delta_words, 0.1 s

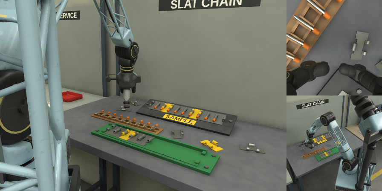R -74 330 1050, -1 98 20, -3 -20 98, 16, tips 0 -21 158, 30 123 159, 0 19 160, -30 125 157. Camera 394, 1 26 96, 100 -2 0

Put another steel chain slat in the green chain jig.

R left 17 down 6 away 49 cw 5t500499500i500503497m500500500r500500500
